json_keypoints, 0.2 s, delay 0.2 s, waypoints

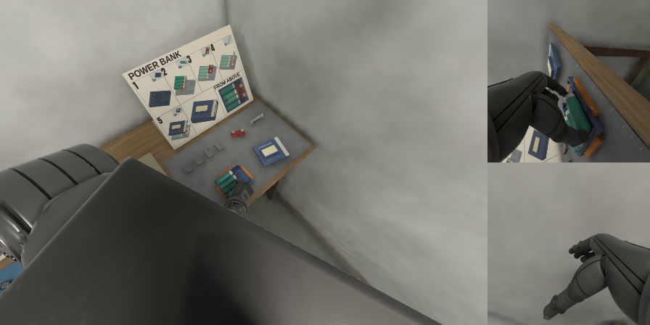R 494 -48 637, 57 77 -27, 78 -62 -13, 81, tips 13 -10 103, 18 89 104, 3 90 105, -11 90 102, -24 88 86. L 289 153 29, 24 60 -77, -93 37 0, 41, tips 12 -3 105, 13 -75 106, 5 -38 52, -8 -35 47, -18 -35 43. Base. Head 28 63. Camera 107 29 666, 40 21 -89, 47 -88 0
{"right": {"points": [425.7, -140.4, 669.6, 455.5, -16.4, 643.8, 533.5, -78.6, 631.0], "thumb": [12.5, -10.4, 103.3], "index": [17.7, 89.0, 104.3], "middle": [3.3, 89.6, 105.3], "ring": [-10.5, 89.9, 102.2], "little": [-23.6, 87.9, 85.7]}, "left": {"points": [260.4, 81.6, 121.3, 260.6, 164.2, 29.2, 316.9, 142.1, 29.3], "thumb": [12.5, -3.4, 104.7], "index": [13.2, -75.0, 105.5], "middle": [5.4, -37.9, 52.3], "ring": [-8.0, -35.3, 47.1], "little": [-18.2, -35.2, 42.8]}, "base": [0.0, 0.0, 0.000], "head": [0.487, 1.098]}

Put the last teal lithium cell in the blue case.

{"right": {"points": [425.2, -139.5, 669.7, 455.5, -15.6, 643.7, 533.3, -78.2, 631.3], "ring": [-10.6, 89.9, 102.2]}, "left": {"points": [259.4, 81.5, 119.6, 260.1, 164.7, 27.9, 316.8, 142.2, 28.2], "thumb": [12.9, -2.2, 104.7], "index": [12.5, -76.2, 105.4], "middle": [5.4, -37.4, 53.0], "ring": [-8.1, -35.4, 46.9], "little": [-17.5, -33.7, 44.3]}, "base": [0.6, 0.0, -0.001]}
